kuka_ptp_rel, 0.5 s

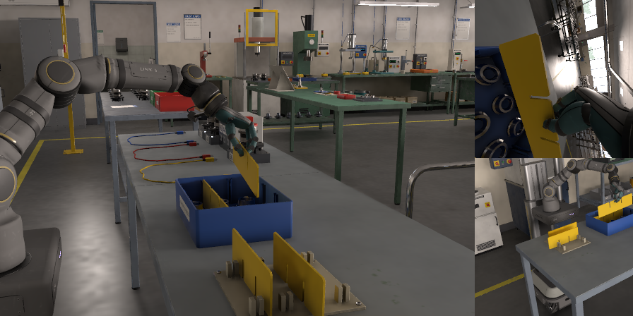R joints -55 46 -48 63 -7 53 18, 608 167 180, 4 -49 -87, 100 3 3, 0, tips 13 33 105, 18 46 105, 3 45 106. Torso joints 517. Base. Camera 273 -958 416, 27 94 -21, 96 -27 -1

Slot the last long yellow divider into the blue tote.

PTP_REL {A1 -0.19, A2 -0.16, A3 0.13, A4 0.38, A5 -0.13, A6 -0.43, A7 -0.17}
